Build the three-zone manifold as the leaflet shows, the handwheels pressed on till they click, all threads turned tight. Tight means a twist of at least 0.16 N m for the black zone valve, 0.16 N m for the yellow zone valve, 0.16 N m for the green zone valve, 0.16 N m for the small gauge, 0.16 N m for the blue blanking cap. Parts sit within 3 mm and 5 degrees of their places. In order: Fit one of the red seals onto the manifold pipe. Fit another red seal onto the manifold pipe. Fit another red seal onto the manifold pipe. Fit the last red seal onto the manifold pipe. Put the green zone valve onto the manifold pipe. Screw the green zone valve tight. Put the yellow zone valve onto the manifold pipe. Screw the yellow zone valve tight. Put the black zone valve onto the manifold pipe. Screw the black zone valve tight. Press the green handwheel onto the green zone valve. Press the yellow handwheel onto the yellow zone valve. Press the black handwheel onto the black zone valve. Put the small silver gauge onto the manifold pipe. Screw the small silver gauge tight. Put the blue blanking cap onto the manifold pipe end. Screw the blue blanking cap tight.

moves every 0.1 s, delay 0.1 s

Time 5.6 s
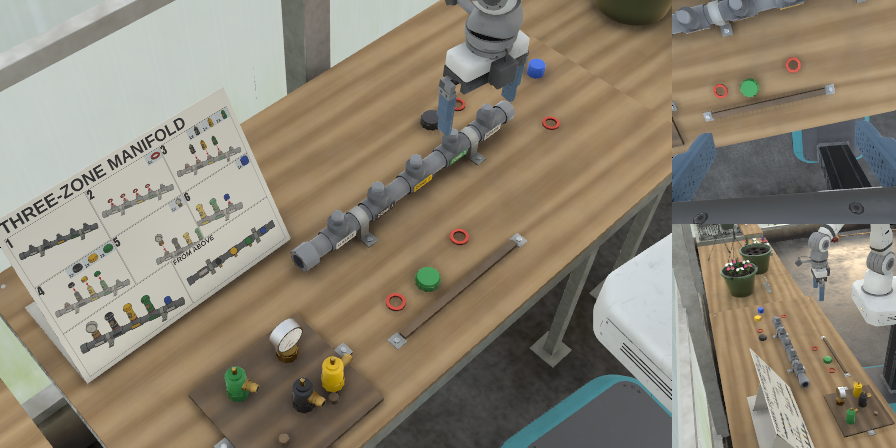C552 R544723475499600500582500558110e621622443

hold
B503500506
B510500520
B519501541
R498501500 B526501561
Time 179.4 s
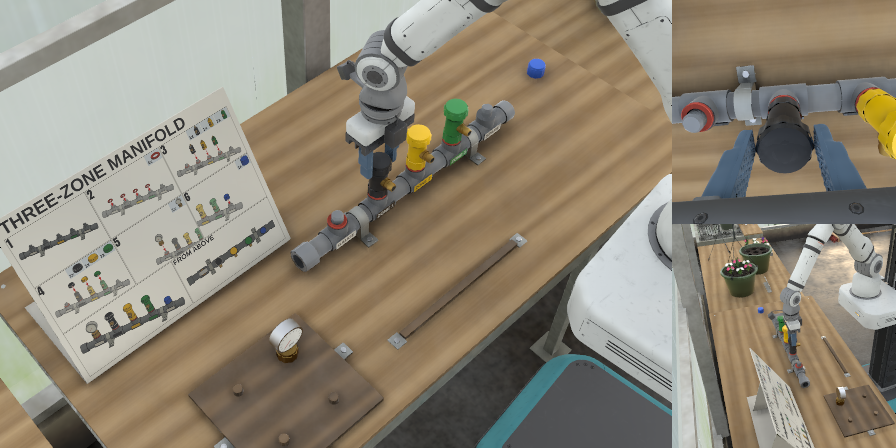C552 R510772492500600500572500569050e569645470

hold
hold
hold
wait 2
R500488500500500500496
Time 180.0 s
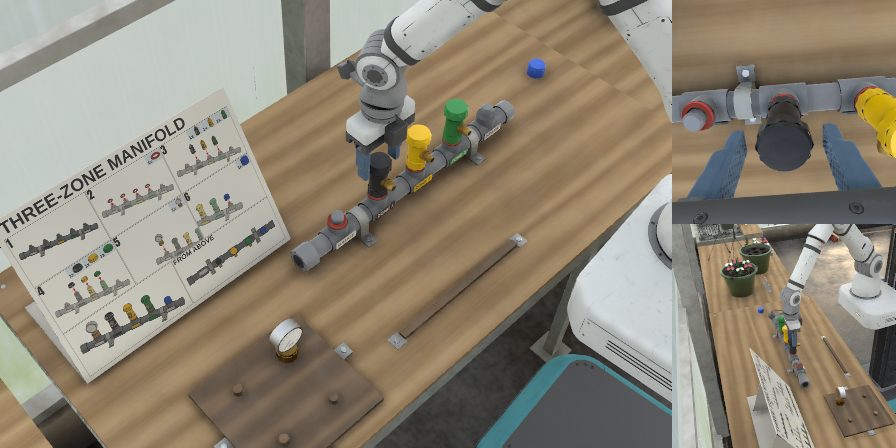C552 R510771492500600500572500569060e569645470

R499475497500498500500
R492470484500489500500
R485476470500479500500
R478489459500472500500
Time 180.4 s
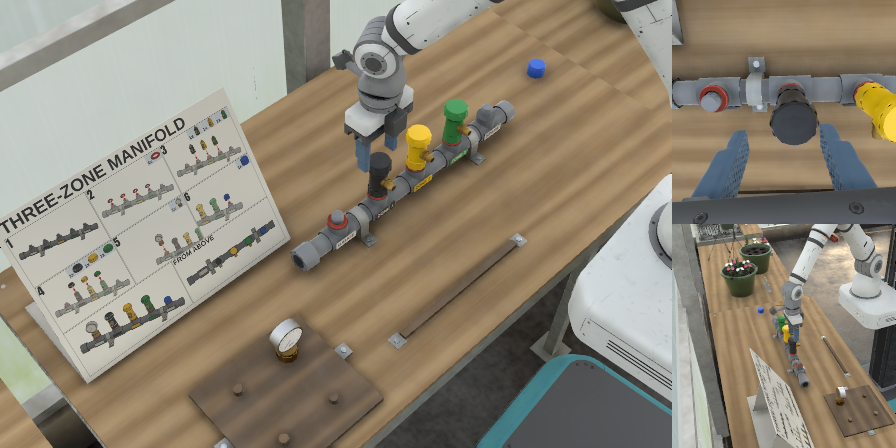C552 R509762488500600500565500576056e573641467

R476500455499470500500
R475508453499469500500
R475511453500469500500
R476513453500470500500
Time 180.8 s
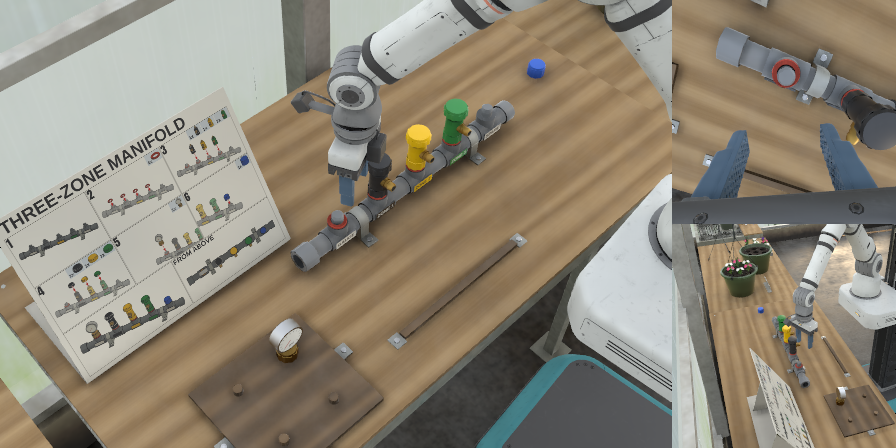C552 R500762472500600500533500595056e569642458

R476513453500470500500
R476514454499470500500
R475514454499470500500
R475514454499470500500
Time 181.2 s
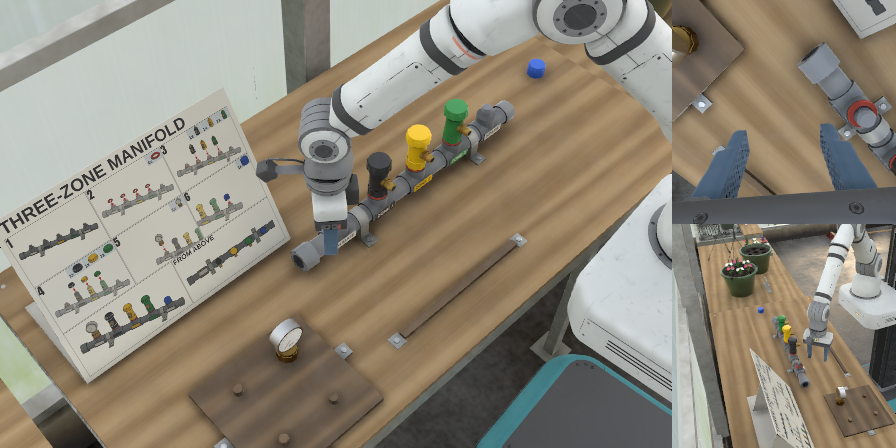C552 R489768450500600500484500599056e561649449

R476514454500469500500
R476514454500469501500
R477514455499471501500
R480512461499478500500
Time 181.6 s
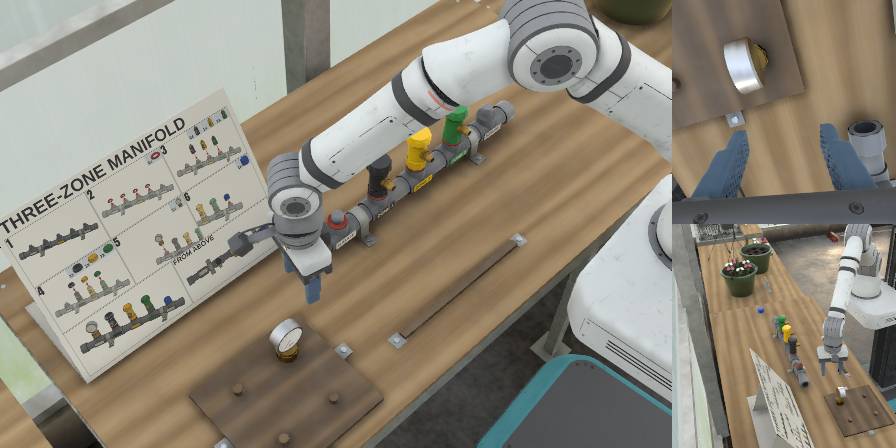C552 R479774430500600501443500582056e553657439

R485509470500485500500
R491505484500492501500
hold
R500499500
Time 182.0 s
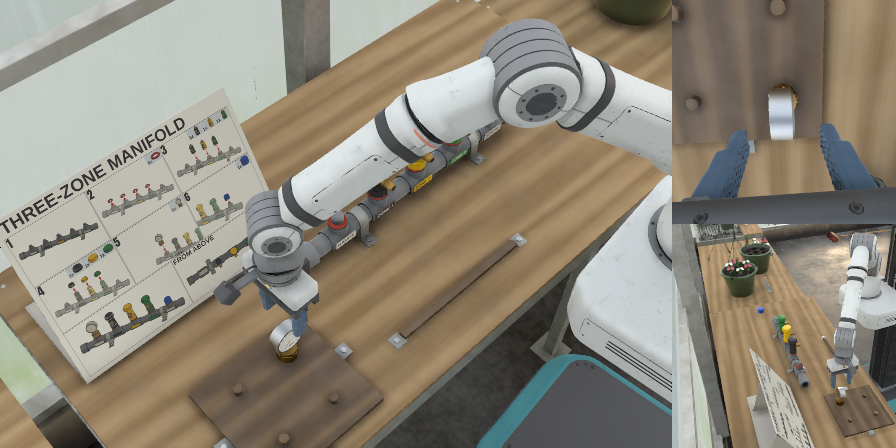C552 R474778420500600501428500570056e549665432

hold
hold
hold
R500511499500501500482
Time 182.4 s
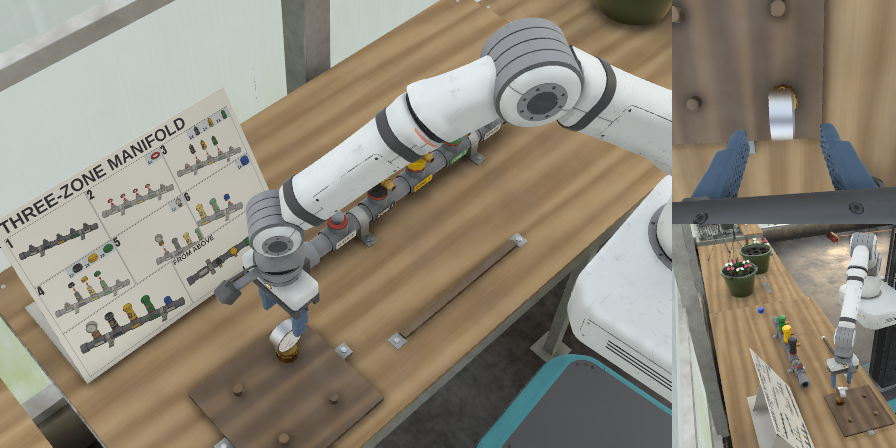C552 R474777420500600500429500570056e549664432

R500522498500502500500
R500530498500503499500
R500529500
R500524500
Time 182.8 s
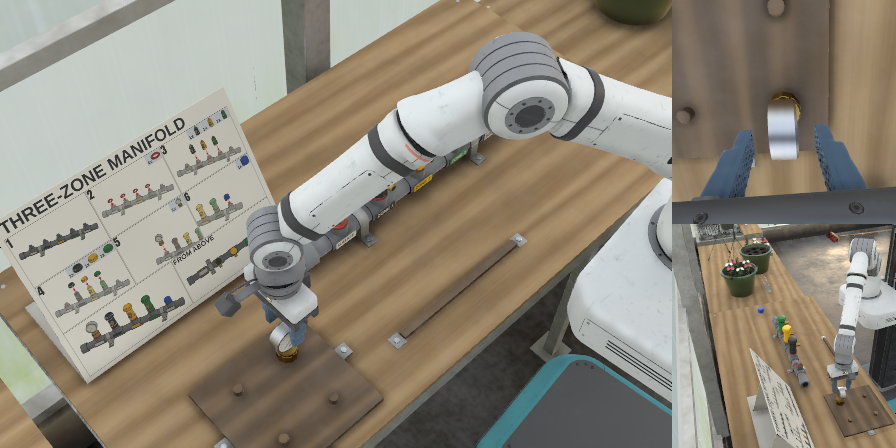C552 R474785419500600500430500572047e546669431

R500517500
R500509500
hold
hold
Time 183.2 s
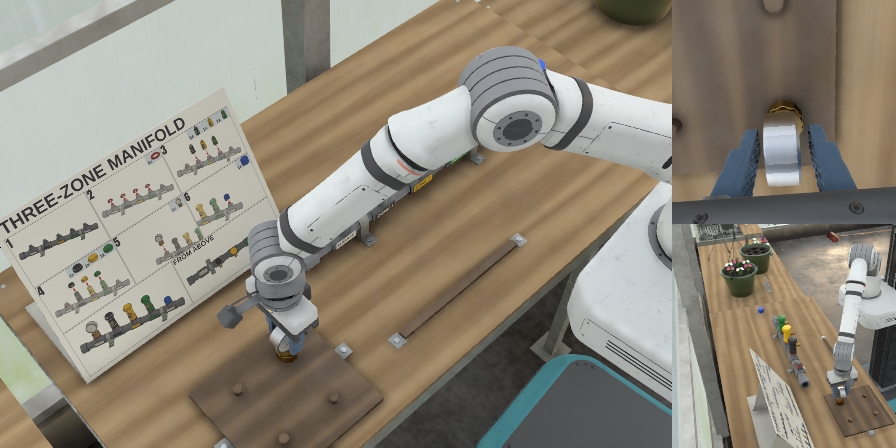C552 R474793419501600500431500572038e544674431

hold
R500500500500500500472
hold
hold
hold
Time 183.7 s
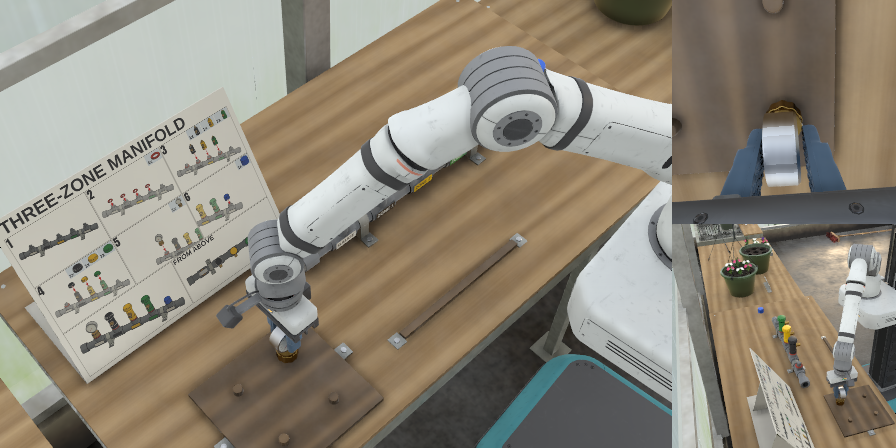C552 R474793419500600500431500572024e543674431

hold
hold
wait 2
R501486500
R502473503
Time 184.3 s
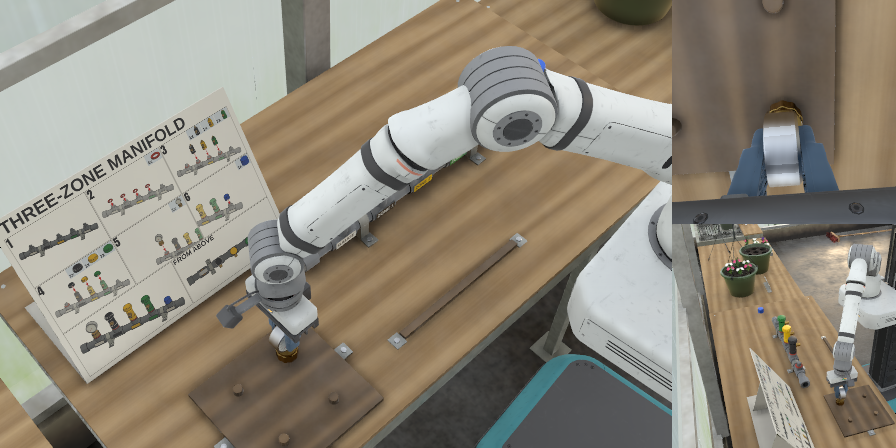C552 R474792419501600500431500572022e543674431

R506464516
R512467532
R515472544
R518478549
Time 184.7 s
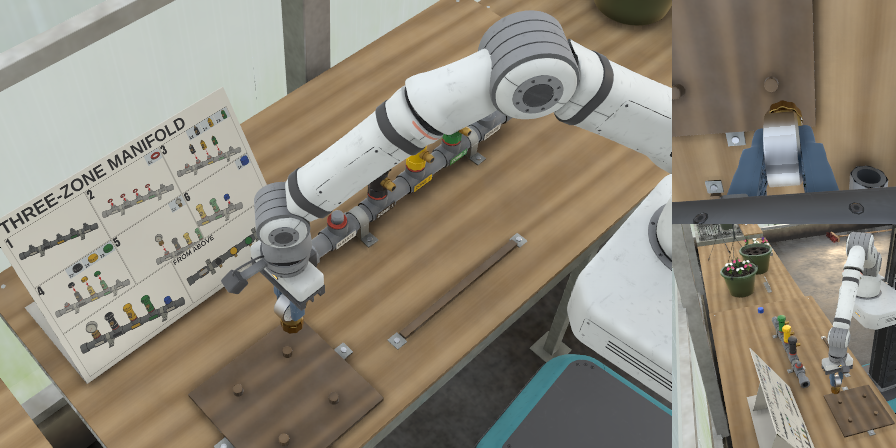C552 R477779428500600500431500572022e548664435

R519482550500500500500
R518483550
R518484550
R519486551
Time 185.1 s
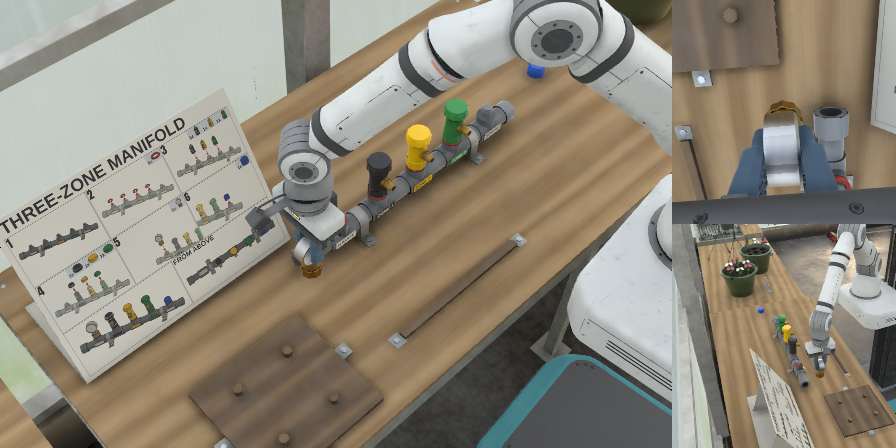C552 R484772449500600500431500572022e555655446

R519491551
R518495550
R515503541
R511509530
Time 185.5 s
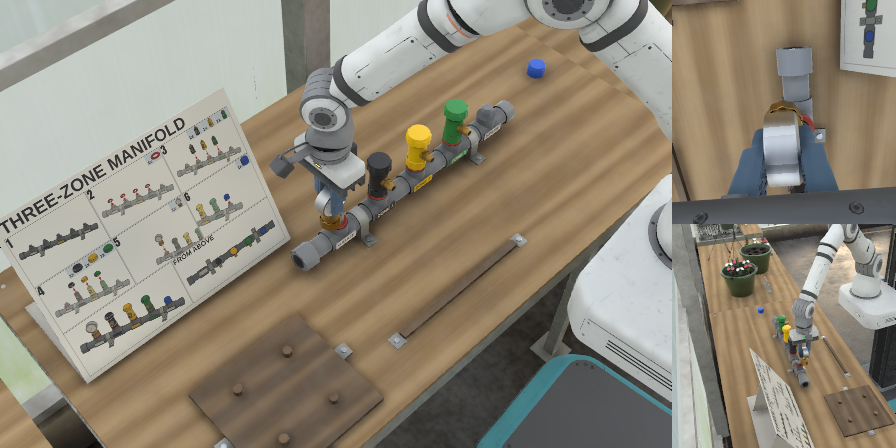C552 R491769470500600500431500572022e560650457

R506508515
R502503505
hold
hold
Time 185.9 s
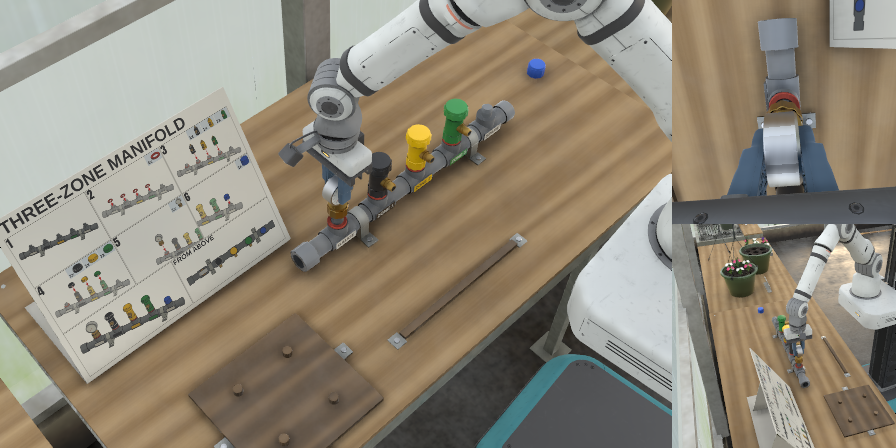C552 R493771476500600500431500572022e561650461

R500501500
R500503500
R500506499
R500507499
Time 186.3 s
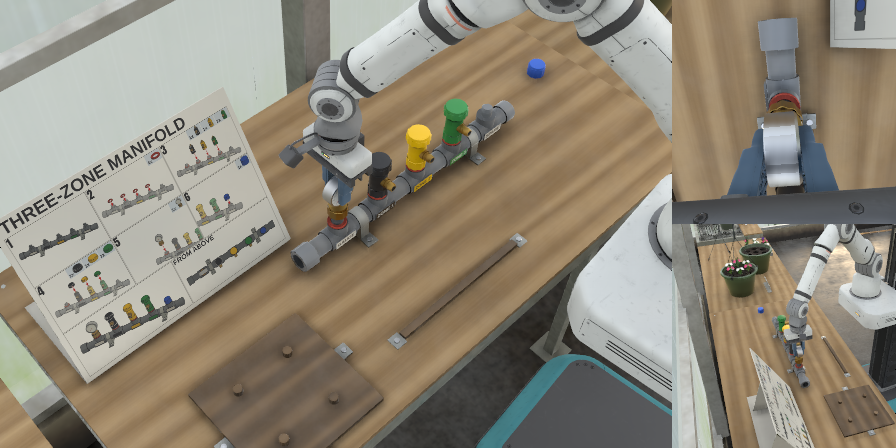C552 R493772476500600500431500572022e560651461

R500509500
R500510500
R500507500
hold
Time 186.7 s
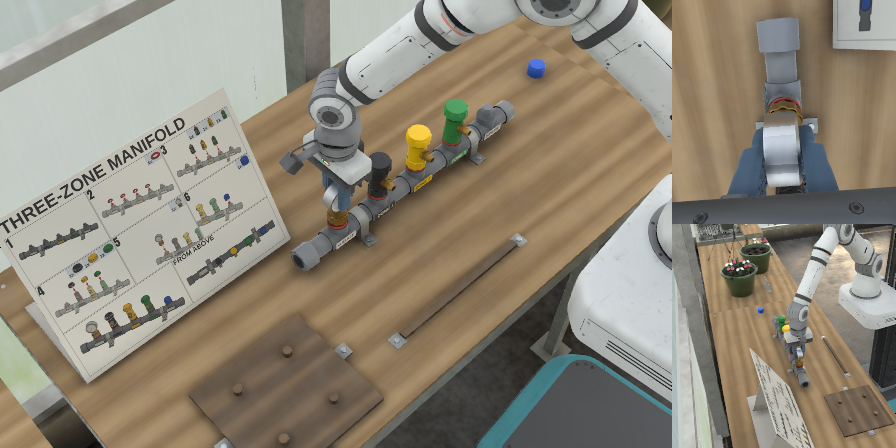C552 R493776476500600500431500572022e559653461

hold
R500503500500524500500
R500502500500548500500
R500502500500560500500
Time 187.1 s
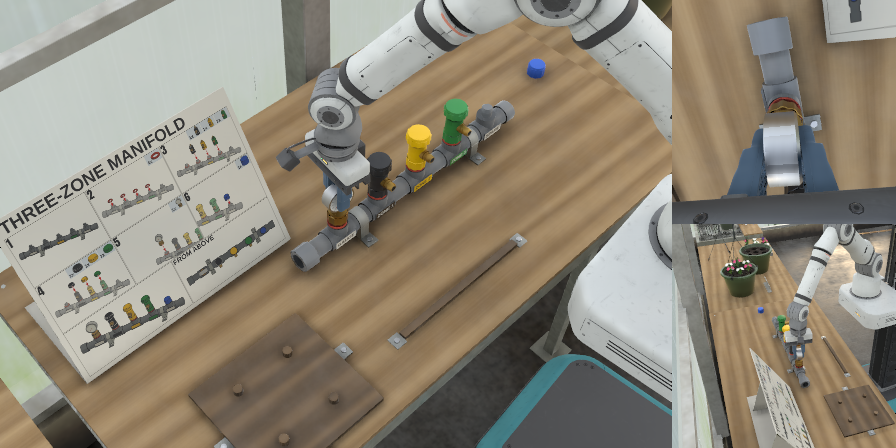C552 R493776475500600500448500585022e559653461

R500502500500562500500
R500502500500562500500
R500502500501562500500
R500501500501563500500
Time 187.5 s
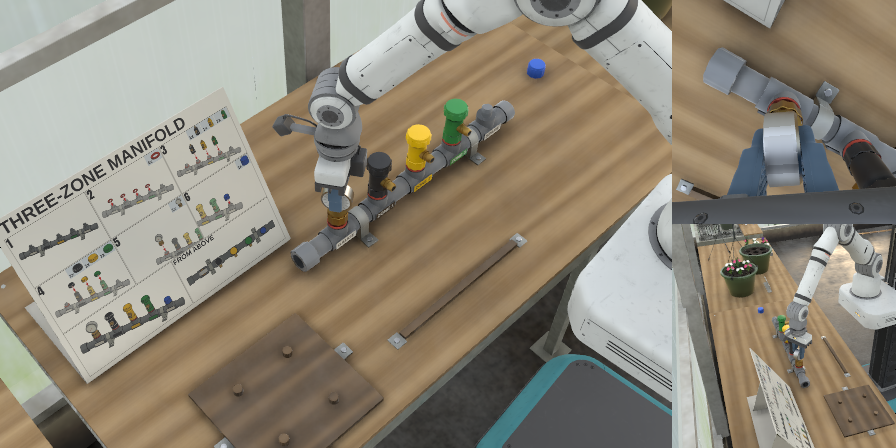C552 R493776475500600500520500598022e559653462

R500501500501563500500
R500501500501562500500
R500501500501562500500
R500501500501562500500
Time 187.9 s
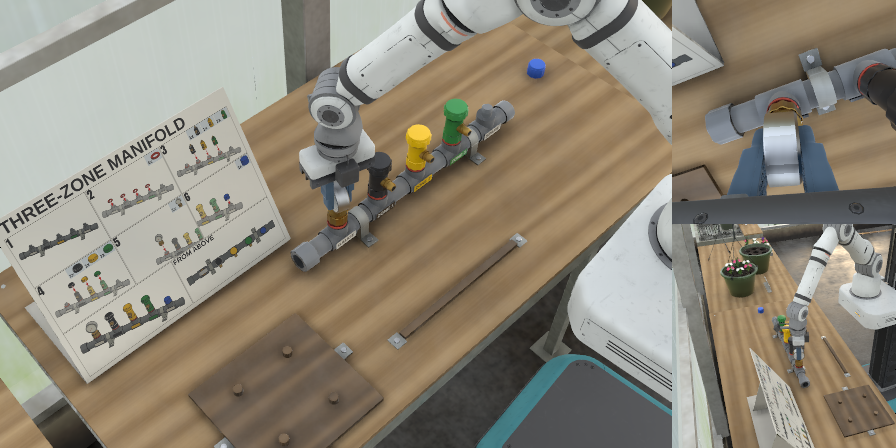C552 R493776475500600499593501537022e559653462

R500501500501562499500
R500500500501563499500
R500500500501563499500
R500500500501562499500
